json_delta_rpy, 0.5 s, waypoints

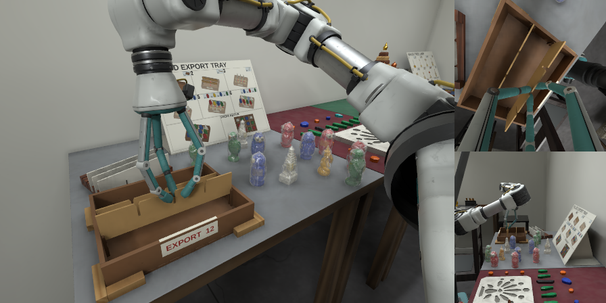R 478 -2 81, -16 7 -99, -92 35 17, 10, tips 0 -4 197, 14 8 199, -14 7 200. Base. Camera 197 229 320, 53 -74 -41, -81 -58 -1

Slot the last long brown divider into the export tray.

{"arm": {"position": {"x": 0.1, "y": 0.0, "z": -28.5}, "grip": 0.04, "thumb": {"thumb_x": 0.0, "thumb_y": 8.1, "thumb_z": -2.9}, "index": {"index_x": -0.6, "index_y": -6.9, "index_z": -1.6}, "middle": {"middle_x": 2.0, "middle_y": -8.1, "middle_z": -2.2}}, "base": {"forward": 0.0, "left": 0.1, "turn_left": 0.0}}
